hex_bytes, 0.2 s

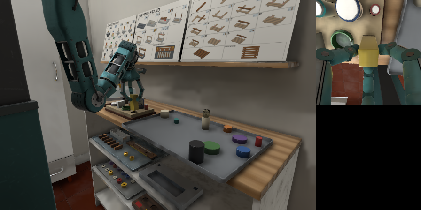R -125 189 852, 7 99 8, 25 6 -97, 23, tips 0 -23 151, 21 12 151, -11 7 147. Camera 287, 0 25 97, 100 1 0

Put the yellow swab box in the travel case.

81E81581484C72383DF1E800800800800800800800800800
